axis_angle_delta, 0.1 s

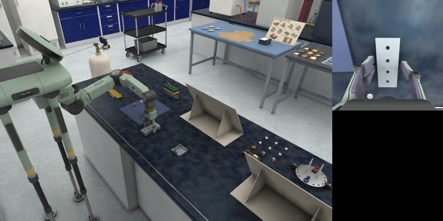R 595 -333 26, 0 0 -100, 0 -100 0, 68. Base. Camera -125 -1384 1027, 52 64 -56, 77 -63 0

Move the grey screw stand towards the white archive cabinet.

position: 0.0 0.0 -0.3; rotation: -0.92 -0.34 0.22 0.1
base: 0.0 0.0 0.0
